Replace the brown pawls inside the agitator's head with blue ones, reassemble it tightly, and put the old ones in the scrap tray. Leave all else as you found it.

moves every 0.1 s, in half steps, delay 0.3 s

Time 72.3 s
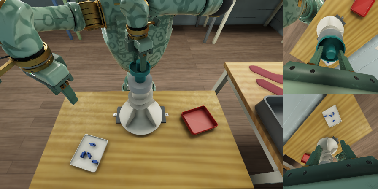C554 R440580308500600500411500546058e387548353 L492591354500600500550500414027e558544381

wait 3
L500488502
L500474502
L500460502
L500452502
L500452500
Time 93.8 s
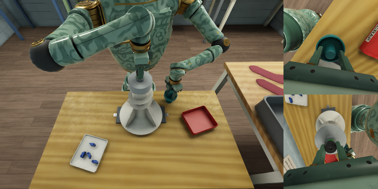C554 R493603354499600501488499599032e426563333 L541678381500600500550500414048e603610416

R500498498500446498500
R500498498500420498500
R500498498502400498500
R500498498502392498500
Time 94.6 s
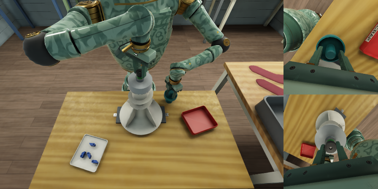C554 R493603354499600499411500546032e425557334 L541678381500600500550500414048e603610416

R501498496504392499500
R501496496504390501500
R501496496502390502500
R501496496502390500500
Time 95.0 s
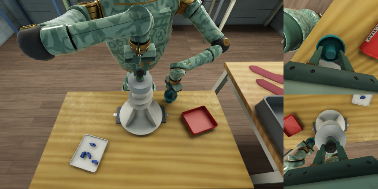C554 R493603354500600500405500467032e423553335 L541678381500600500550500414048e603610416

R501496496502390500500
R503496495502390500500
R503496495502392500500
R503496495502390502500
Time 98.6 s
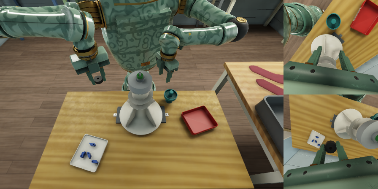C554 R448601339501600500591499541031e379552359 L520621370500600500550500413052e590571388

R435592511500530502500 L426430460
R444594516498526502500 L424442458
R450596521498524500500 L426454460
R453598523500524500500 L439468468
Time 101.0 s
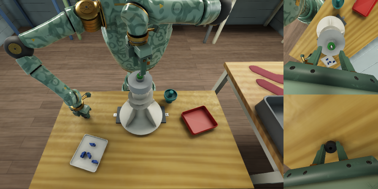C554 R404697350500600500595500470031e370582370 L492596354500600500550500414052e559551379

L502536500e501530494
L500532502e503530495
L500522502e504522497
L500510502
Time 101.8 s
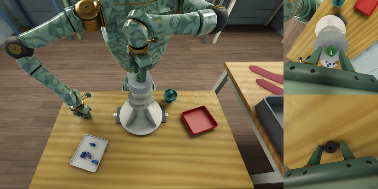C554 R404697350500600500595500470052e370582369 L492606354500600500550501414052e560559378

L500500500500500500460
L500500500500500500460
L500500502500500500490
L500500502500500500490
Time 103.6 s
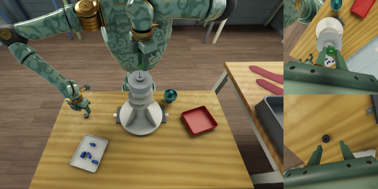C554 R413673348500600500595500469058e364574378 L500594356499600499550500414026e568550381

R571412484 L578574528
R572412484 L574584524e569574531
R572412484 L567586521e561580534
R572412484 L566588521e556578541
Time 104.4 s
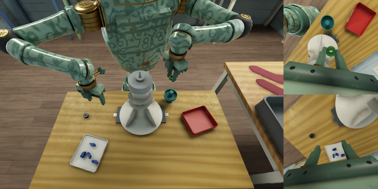C554 R443635341500600500595500469063e374571362 L534626366500600500551500414026e600578396

R578416495 L564588522
R584422507 L564586522
R587430516 L566586521
R591438528 L566586521500500500500
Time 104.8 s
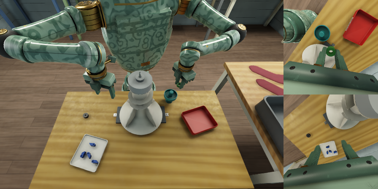C554 R459616339500600500595500469063e387564349 L548645370499600500550500413026e608592410

R590446536 L566584521
R589456544 L564586522
R583466547 L564586522
R564478540 L557590518
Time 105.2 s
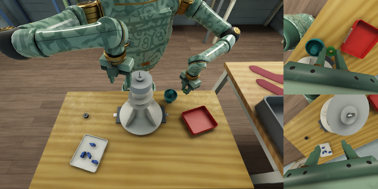C554 R478603345499600500595501469063e407556339 L562664374499600500550500413026e613602425

R542486528 L549590516500500500500
R520494515 L528584510
L509572505
L498554500
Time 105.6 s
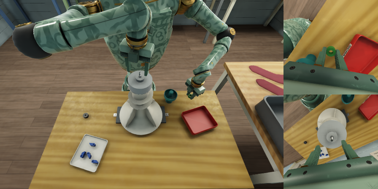C554 R493597354499600500595501470063e423552335 L576687379499600500550501413026e614608435

L498534500
L498516500
hold
hold
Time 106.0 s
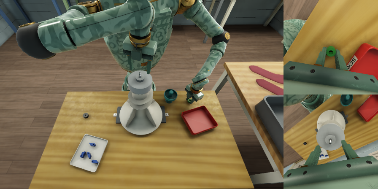C554 R493597354500600501595500470063e424552335 L576697379500600500550500413026e610613436

hold
R500514502
R498530502 L500504500500500500522
R498544500
R500548500
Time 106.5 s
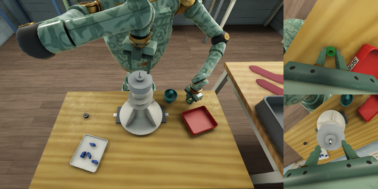C554 R493597354500600501595500470063e424553335 L576697379500600500550500413026e610613436

R500542500
R500528500
R500514500498500500500
hold
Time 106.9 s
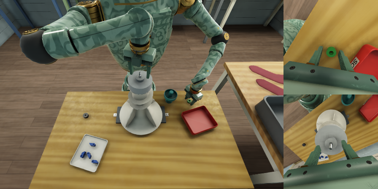C554 R493607354500600501595500470063e424559334 L576697379500600500550500413048e610613436

hold
R500500498500500500460
R500500498500500500460
R500500500500500500460
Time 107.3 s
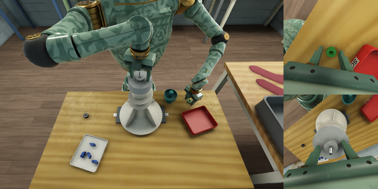C554 R493610354500600500595500469063e424559334 L576697379500600500550500413048e610613436

R500500500500500500490
R500500500500500500490
R500500500500500500490
hold
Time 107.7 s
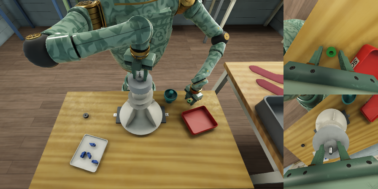C554 R493610354500600500595500469038e424559334 L576697379500600500550500413048e610613436

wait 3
R500480500 L500482498
R502458500 L497458496
R500442500 L487430496
R500434500 L475412493
R500430500 L458408488
R500430500502500500500 L441412482500500500506
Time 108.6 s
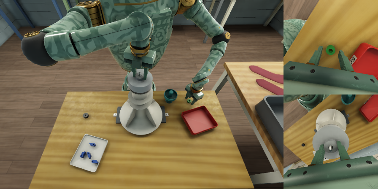C554 R493604354500600500595500469038e424555334 L576691378500600500550500413048e612610436

R498428500 L433414479
R488430498 L433414481
R454452486 L435414481
R418482475 L433414481
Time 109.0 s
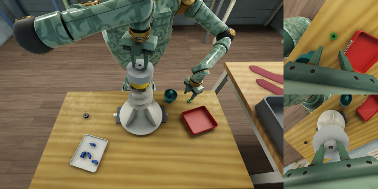C554 R493587354500600501595500470038e424545337 L564670375500600499550499413054e613605428

R401510471 L431416479
R403530473 L433416479
R418554477 L437416480
R433576481 L437416480
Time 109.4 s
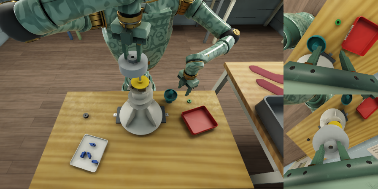C554 R478582349501600500595500470038e408544342 L549651371500600499550500413054e609597413

R441588484 L435416481500498500500e455438436
R445590485 L435414481e449436440
R448590487 L433416481
R448590487 L433418481
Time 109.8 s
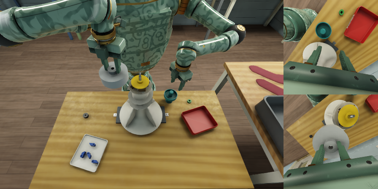C554 R463597344500600500595500470038e392554347 L535633367500600500550500414054e600583398

R447590485 L429420480
R447588485 L424424478
R450588487 L420432475e420446465
R450590487 L416440475e415454469
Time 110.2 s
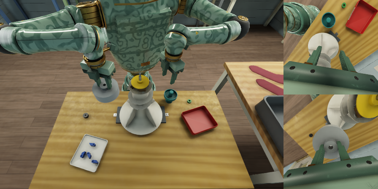C554 R452617341500600500595500469038e381564355 L520615362500600500550500414054e588568387

R450590487 L414448476e414460476
R452590486 L418458475498500500500e415466481
R456594488 L435470481e434480489
R464596491 L456482488
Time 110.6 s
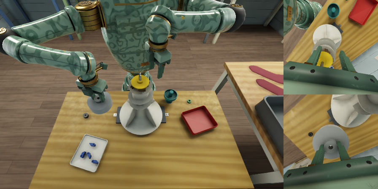C554 R442634338500600500595500469038e374571362 L505602358500600501550501413054e570556380

R475598495 L479492495
R484602498 L494498499
R494602499
R498598500
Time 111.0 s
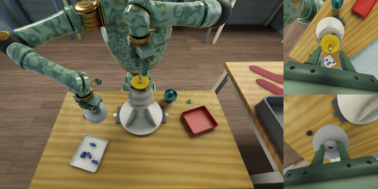C554 R433655335500600500595500469038e373575364 L492597354500600500550500413054e559553379

R500584500
R500568500
R500548500
R502530502
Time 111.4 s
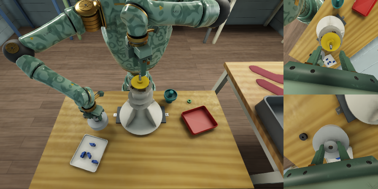C554 R432680335500600501595500469038e378583359 L492597354500600500550500413054e559553379

R502514502
R500506502500498502500
hold
hold
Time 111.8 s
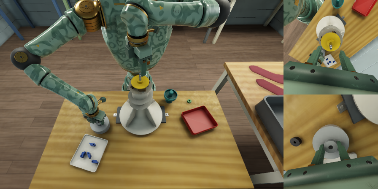C554 R432687335500600500595500469038e380586358 L492597354500600500550500413054e559553379

R500504502 L500520500
R500500502500500502522 L500542500
L502558498
R500498500 L502564500
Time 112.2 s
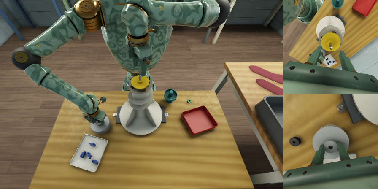C554 R432687335500600500595500470038e380586357 L492598354500600500550500413054e559554378

L500554502
L498536502
L498518502
L500506502
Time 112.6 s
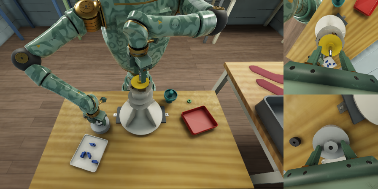C554 R432687335499600500595501470060e380586357 L492610354500600500550500414054e560563377

hold
hold
L500498500500500500460
L500500500500500500460
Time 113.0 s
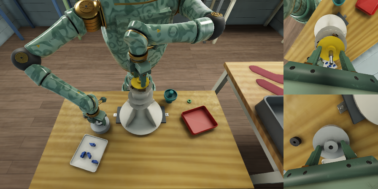C554 R432687335499600500595501470060e380586357 L492614354500600500550500414054e560565377

L500500502500500500460
L500500502500500500490
L500500500500500500490
L500500500500500500490
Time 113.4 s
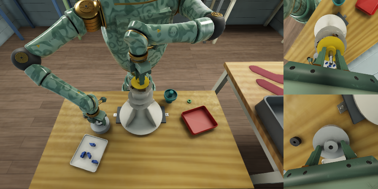C554 R432687335499600500595501470060e380586357 L492614354500600500550500414028e560565377

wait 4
R500482500500504500500 L500478502e500494500
R500462500500510500500 L500456502
R500452498500520500500 L500440500
R501452494500530500500 L500430500
R501466480500536500500 L500426500
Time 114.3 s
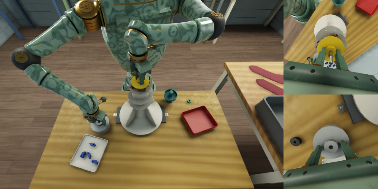C554 R432684335499600500595501468060e379585358 L492611354499600500550500414028e560562377

R499484462500536500472 L506430497
R497498448500536500500 L534458483
R496504444500536500500 L566494469
R498506442498536500500 L585526460e559538504
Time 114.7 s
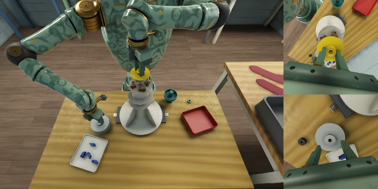C554 R432676332500600500585500447057e378582359 L492596354500600500550500413028e559551379

R498506440498536500500 L588546462e559554504
R498506440498534500500 L576566467e549564503
R498506442498534500500 L563580471
R496506442498536500500 L551590477
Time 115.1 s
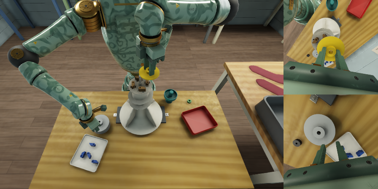C554 R431677317500600500565500424032e382584355 L509598346499600500550500414028e570557380

R496506442500536500500 L546596482
R498506442498536500500 L542598482
R498506442498536502500 L542598482e516582516
R496506442498536500500 L542598482e511582519
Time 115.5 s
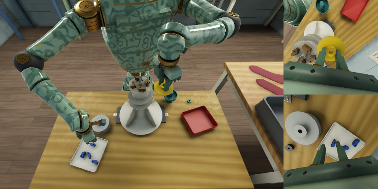C554 R431678306500600500545500411032e388587350 L519614340499600500550500414028e578573382

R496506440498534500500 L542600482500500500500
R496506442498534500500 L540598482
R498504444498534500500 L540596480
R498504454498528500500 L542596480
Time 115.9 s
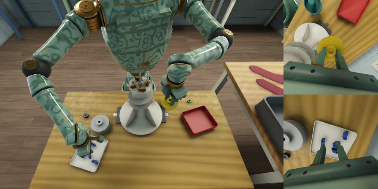C554 R430680293500600501519501402032e397591346 L529636336500600500551500414028e581590386

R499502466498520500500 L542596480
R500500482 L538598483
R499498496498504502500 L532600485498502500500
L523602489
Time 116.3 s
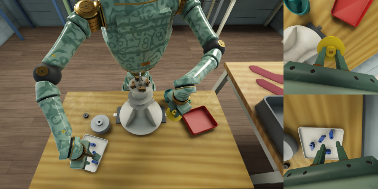C554 R430681282500600500497501400032e407594342 L538658332500600501551501414028e580602391

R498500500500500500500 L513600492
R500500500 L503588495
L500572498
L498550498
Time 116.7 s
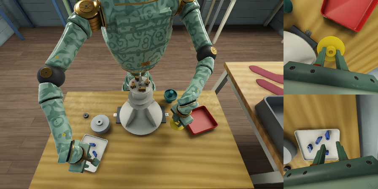C554 R430681281500600500493500400032e407594342 L545681329499600501550501413028e573611393

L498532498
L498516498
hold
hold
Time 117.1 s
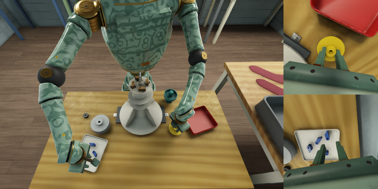C554 R430681281500600500493500400032e407594342 L545695329500600500550500413028e565615393

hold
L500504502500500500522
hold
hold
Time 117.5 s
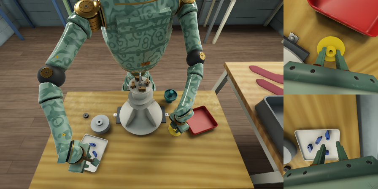C554 R430681281500600500493500400032e408594342 L545696328500600500550500413028e565615393

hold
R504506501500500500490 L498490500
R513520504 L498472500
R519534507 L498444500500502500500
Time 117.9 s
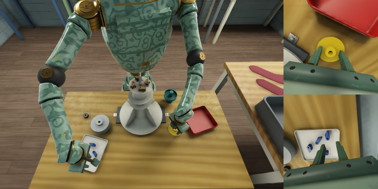C554 R430681281500600500493500400032e408594342 L545696328500600500550500413050e565615393

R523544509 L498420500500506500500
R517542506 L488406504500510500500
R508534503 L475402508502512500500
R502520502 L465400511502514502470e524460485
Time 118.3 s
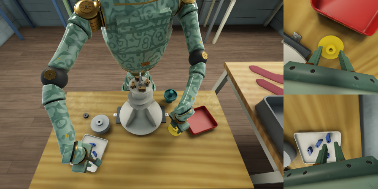C554 R432687282500600500493500400022e412598341 L545688328500600500549500413050e571613393

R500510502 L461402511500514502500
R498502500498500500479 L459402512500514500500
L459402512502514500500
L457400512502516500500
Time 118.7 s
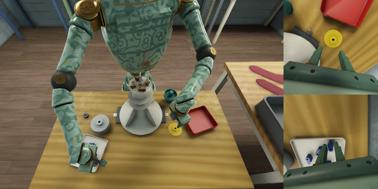C554 R434694282500600501493501400022e416602342 L539667330500600499540500408032e578605391

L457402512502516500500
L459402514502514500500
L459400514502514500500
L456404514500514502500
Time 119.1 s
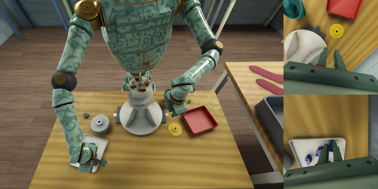C554 R434694282500600500493500400013e416602342 L530646333500600499530499405020e578594386

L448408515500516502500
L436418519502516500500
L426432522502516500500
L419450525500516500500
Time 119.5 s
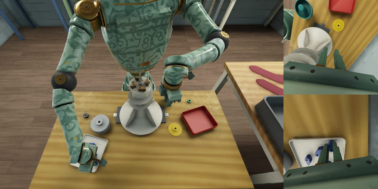C554 R434694282500600500493500400013e416602342 L521626336500600499519499402020e575580382

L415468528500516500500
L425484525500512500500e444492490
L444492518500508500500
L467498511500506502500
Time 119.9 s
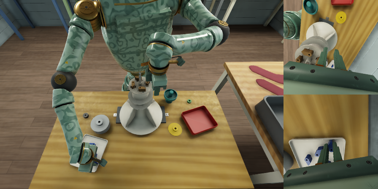C554 R434694282500600500493500400013e416602342 L505613341500600500507500400020e563570378

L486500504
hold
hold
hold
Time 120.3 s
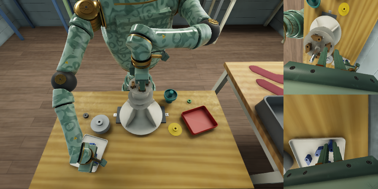C554 R434694282500600500493500400013e416602342 L494611344500600500501500400020e557570377

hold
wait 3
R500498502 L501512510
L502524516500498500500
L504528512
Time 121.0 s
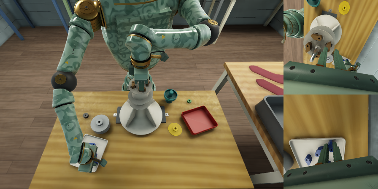C554 R434694282500600500493500400013e416602342 L494611344500600500501500400020e557570377

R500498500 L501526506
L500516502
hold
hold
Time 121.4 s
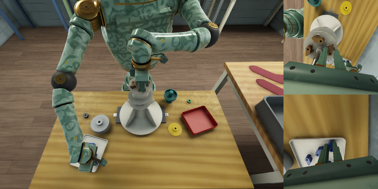C554 R434694282500600500493500400013e416602342 L495617346500600500502500400020e559574377

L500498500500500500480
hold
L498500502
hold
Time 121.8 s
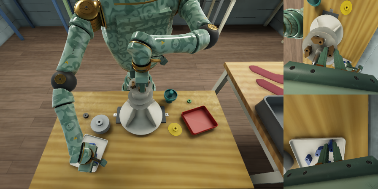C554 R434694282500600500493500400013e416602342 L495618346500600500502500400014e559575377

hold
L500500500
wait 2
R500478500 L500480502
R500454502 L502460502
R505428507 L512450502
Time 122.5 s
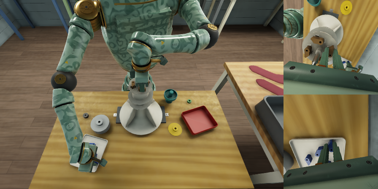C554 R434694282500600500493500400013e416602342 L494618346500600500502500400013e558575377

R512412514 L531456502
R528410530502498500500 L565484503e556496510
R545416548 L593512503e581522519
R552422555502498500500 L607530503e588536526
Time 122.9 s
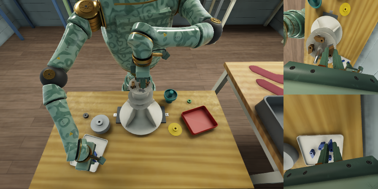C554 R435680283500600499493499400013e406592342 L498609346500600500502500400013e561568377

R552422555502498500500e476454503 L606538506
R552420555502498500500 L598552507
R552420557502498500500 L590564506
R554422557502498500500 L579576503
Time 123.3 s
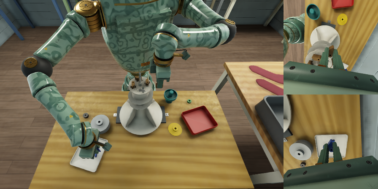C554 R447660296500600499495499400013e398582343 L522615346499600500502500400013e580575383

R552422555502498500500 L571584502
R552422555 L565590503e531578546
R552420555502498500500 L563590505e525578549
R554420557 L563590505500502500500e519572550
